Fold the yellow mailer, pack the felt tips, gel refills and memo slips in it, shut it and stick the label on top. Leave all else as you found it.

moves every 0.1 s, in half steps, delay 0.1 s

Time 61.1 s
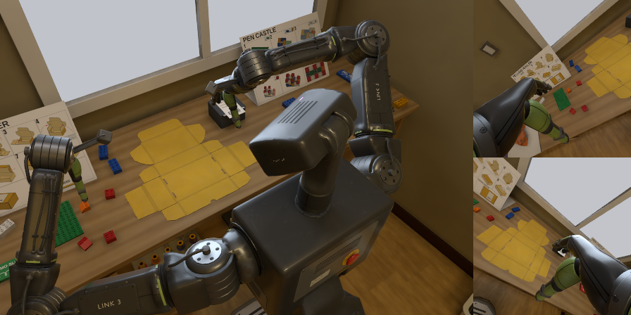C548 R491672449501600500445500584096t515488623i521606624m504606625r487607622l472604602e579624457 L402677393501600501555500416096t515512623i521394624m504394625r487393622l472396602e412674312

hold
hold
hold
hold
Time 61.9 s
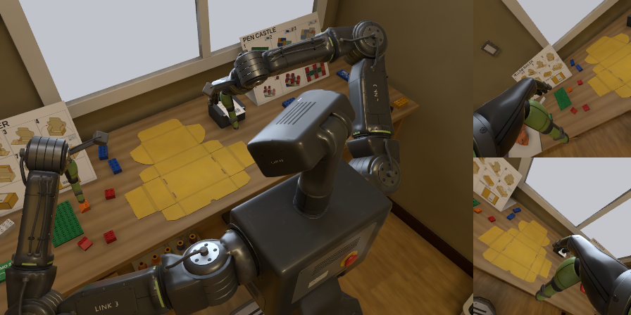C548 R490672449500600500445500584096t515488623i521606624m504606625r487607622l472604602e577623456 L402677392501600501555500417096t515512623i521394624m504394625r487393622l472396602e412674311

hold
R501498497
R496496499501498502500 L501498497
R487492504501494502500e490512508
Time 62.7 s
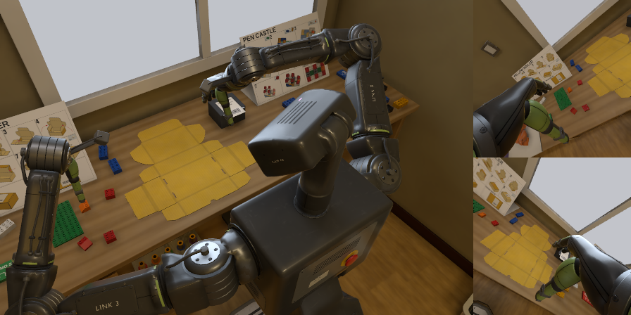C548 R485670451498600501440498580096t515488623i521606624m504606625r487607622l472604602e574627459 L402677393501600501555500416096t515512623i521394624m504394625r487393622l472396602e412674311

R451488537501482510500e469558527
R451492550502484512500e469568527
R454498566504488511500e466580526
R461508578503490509500e468586523
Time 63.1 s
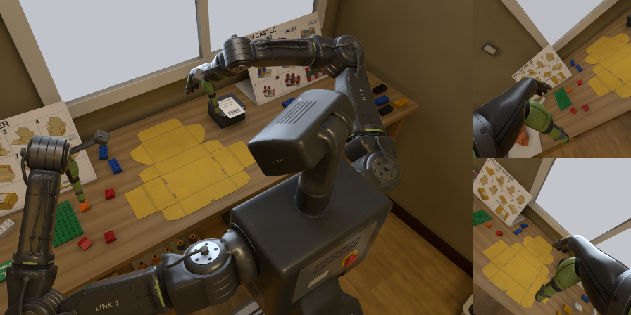C548 R474668460491600501430493571096t515488623i521606624m504606625r487607622l472604602e568640465 L402677393501600500555500416096t515512623i521394624m504394625r487393622l472396602e412674311

R469526590500492506500e473592520
R482544603e475598515
R496566609498502501500e480606509
R509586611497504497500e484606503 Le501504502
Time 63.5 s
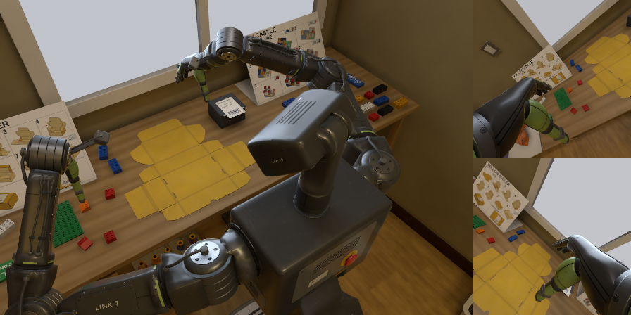C548 R467674479487599501426490567096t515488623i521606624m504606625r487607622l472604602e561659469 L402677393501600501555500416096t515512623i521394624m504394625r487393622l472396602e412674311

R525608608496506493500e489602497
R537624599494506487500e492598490 Le501496497
R550640587492506484500e495596485
R559642569492506482500e498586482
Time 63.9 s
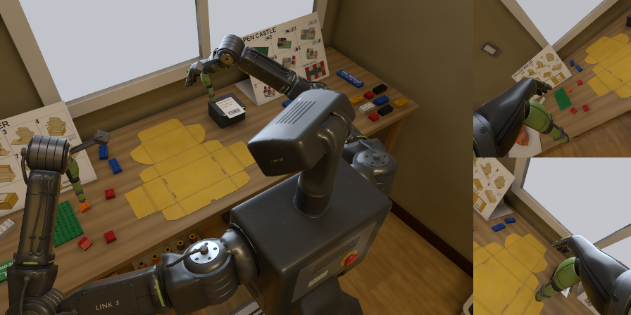C548 R471697502493600497428498570096t515488623i521606624m504606625r487607622l472604602e559681468 L402677393501600500555500416096t515512623i521394624m504394625r487393622l472396602e412674311

R564642552489504480500e501578478
R563632536489504480500e503566478
R560618522490502482500e504556480
R552596512491502486500e504544482
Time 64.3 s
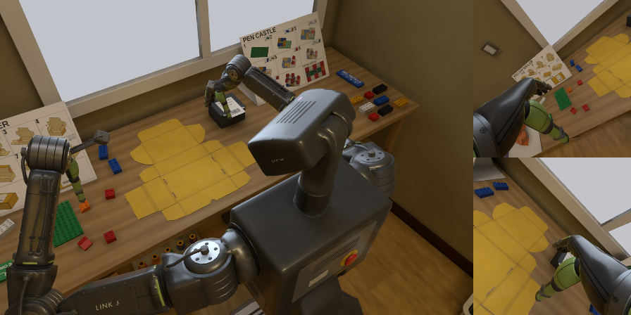C548 R484727514508599488432514572096t515488623i521606624m504606625r487607622l472604602e559698464 L402677393501600500555500416096t515512623i521394624m504394625r487393622l472396602e412674311

R542574505492500490500e504532486
R528548501496500493500e501520491
R517522501e499510496
hold
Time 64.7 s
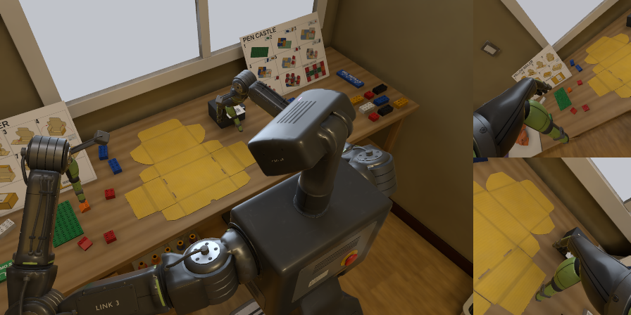C548 R494744516516597482433524571096t515488623i521606624m504606625r487607622l472604602e561706461 L402677393501600500555500416096t515512623i521394624m504394625r487393622l472396602e412674311

hold
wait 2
R502498499500500500500
L504512513t500489501i500511501m500512500r500512500l500509504
L507536540497502499500
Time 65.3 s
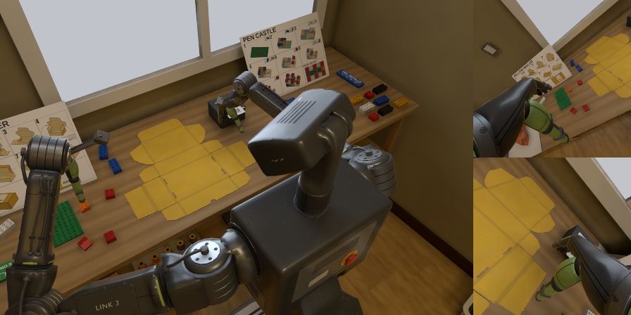C548 R494745516516597482434524571096t515488623i521606624m504606625r487607622l472604602e561706461 L402677393501600500555500416096t515512623i521394624m504394625r487393622l472396602e412674311

L509556558493504498500t500486501i500513500m500512500r500511500l500507503
R502498499 L511562564492506496500t500488500i500511500m500512500r500512500l501507503
L510560562495506497500t500488500i500512500m500512500r500512500l501518503
L509560560495504497500t500488500i500512500m500512500r500512500l500518502
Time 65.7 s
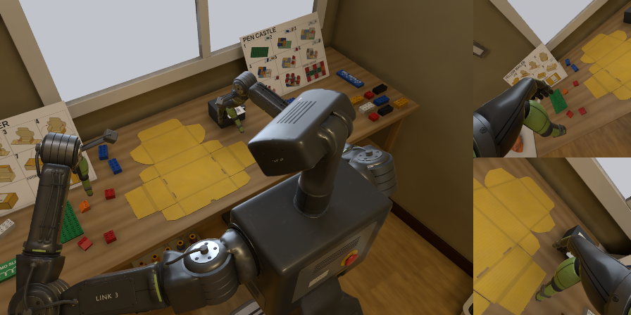C548 R494745516516597482434524571096t515488623i521606624m504606625r487607622l472604602e561706461 L403687403503600496553496415072t515496625i521410625m504409625r488408622l472406607e410678319

L511560559495504497500t500489500i500511500m500512500r500512500l500508501
L512560561495506497500t500496500i500502500m500501500r500506500l500501500
L510560562496506499500t501483497i500508499m500504499r500505500l500501500
L508560563496504499500t500497500i500502500m500503500
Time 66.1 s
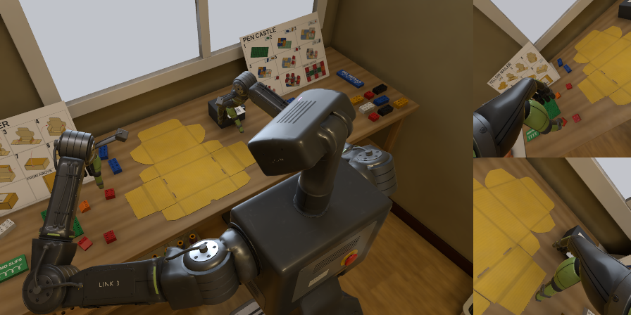C548 R494745516516597482434524571096t515488623i521606624m504606625r487607622l472604602e561706461 L405701417505600492549491413046t515484625i521423625m504423625r488423622l472420609e410684331

L510560562495504497500t500491498i500507499m500505499
L510560562495504497500t499505501i500499500m500502500
L509560560496504499500
L509560560496506499500
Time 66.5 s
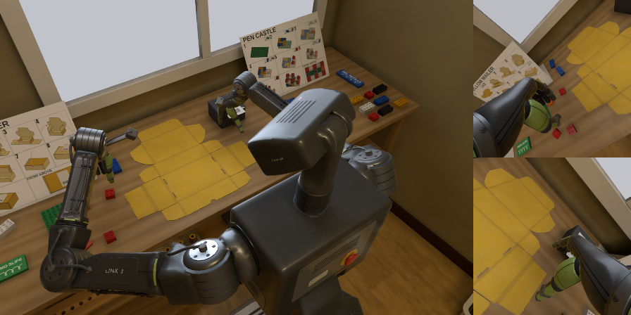C548 R494745516516597482434524571096t515488623i521606624m504606625r487607622l472604602e561706461 L406714430507599487546486412034t515475623i521428625m504426625r488425622l472423609e412690343

L510560562495506497500
L508560563495504497500
L508560561496504499500
L508560561496504499500
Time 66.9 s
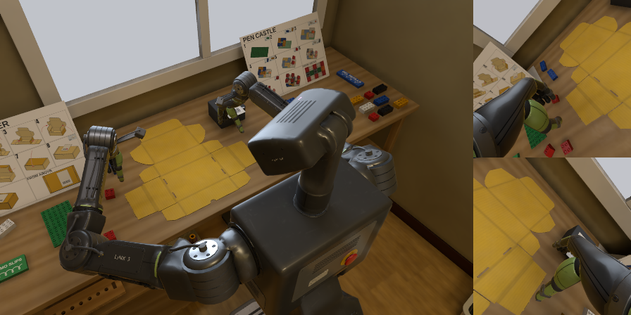C548 R494745516516597482434524571096t515488623i521606624m504606625r487607622l472604602e561706461 L408728444508598483542481411040t515480624i521426625m504426625r488425622l472423609e416695356

L508560561496504499500
L508560563497504497500
L508544548497504499500
L505518522
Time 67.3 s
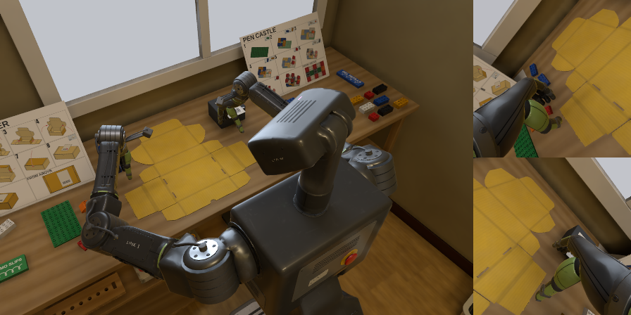C548 R494745516516597482434524571096t515488623i521606624m504606625r487607622l472604602e561706461 L409742457510597478539476411040t515480624i521426625m504426625r488425622l472423609e424697370

L501500502
hold
hold
hold
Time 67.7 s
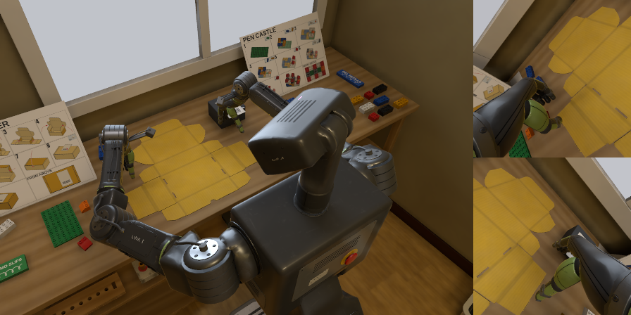C548 R494745516516597482434524571096t515488623i521606624m504606625r487607622l472604602e561706461 L410745460509597477538476411040t515480624i521426625m504426625r488425622l472423609e426698373

hold
L502494499
hold
hold
hold
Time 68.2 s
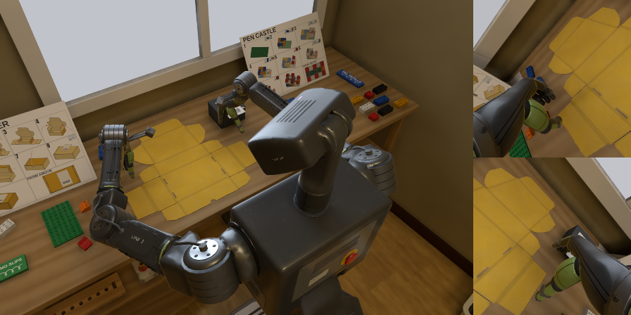C548 R494745516516597482434524571096t515488623i521606624m504606625r487607622l472604602e561706461 L409744460509597478538476411040t515480624i521426625m504426625r488425622l472423609e426697373

R503500495t500501500r500498500l500499501 L501500497
R502504493t500507502i500497501m500498500r500496500l500497502 L503502497
R502504493t500503501i500496501m500496500 L503504497
R501504491t500511502i500496501m500497500r500496500l500497502 L501504497
